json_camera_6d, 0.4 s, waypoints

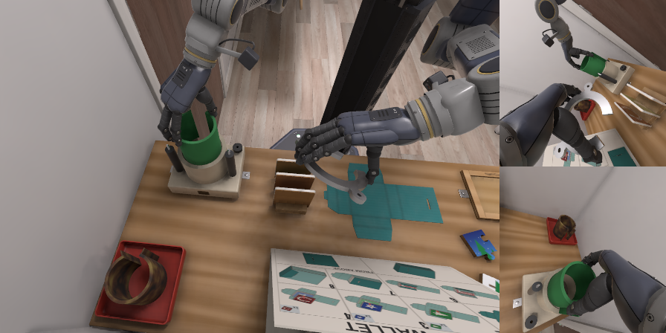R -119 -89 545, 2 49 87, -72 61 -33, 88, tips 15 -5 125, 24 98 125, 6 98 125, -10 43 56, -22 41 51. L 148 -3 448, -31 71 63, 91 41 0, 96, tips 15 23 118, 21 -110 122, 4 -110 123, -13 -106 122, -27 -101 104. Base. Camera 640, -2 -50 -86
{"right": {"position": [-0.119, -0.089, 0.545], "rotation": [0.690, 0.625, -0.364, -0.723, 0.607, -0.329], "gripper": 0.088, "thumb": [0.015, -0.005, 0.125], "index": [0.024, 0.098, 0.125], "middle": [0.006, 0.098, 0.125], "ring": [-0.010, 0.043, 0.056], "little": [-0.022, 0.041, 0.051]}, "left": {"position": [0.148, -0.003, 0.448], "rotation": [0.256, -0.580, 0.773, 0.914, 0.406, 0.002], "gripper": 0.096, "thumb": [0.015, 0.023, 0.118], "index": [0.021, -0.110, 0.122], "middle": [0.004, -0.110, 0.123], "ring": [-0.013, -0.106, 0.122], "little": [-0.027, -0.101, 0.104]}, "base": [0.000, 0.000, 0.000]}

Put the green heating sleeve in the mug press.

{"right": {"position": [-0.119, -0.078, 0.565], "rotation": [0.690, 0.626, -0.364, -0.724, 0.606, -0.329], "gripper": 0.074, "thumb": [0.016, 0.018, 0.127], "index": [0.023, 0.085, 0.127], "middle": [0.006, 0.087, 0.125], "ring": [-0.010, 0.043, 0.056], "little": [-0.021, 0.041, 0.052]}, "left": {"position": [0.148, -0.004, 0.448], "rotation": [0.256, -0.580, 0.773, 0.914, 0.406, 0.001], "gripper": 0.096, "thumb": [0.013, 0.013, 0.121], "index": [0.019, -0.097, 0.126], "middle": [0.005, -0.104, 0.124], "ring": [-0.010, -0.100, 0.124], "little": [-0.028, -0.102, 0.103]}, "base": [0.000, 0.000, 0.000]}
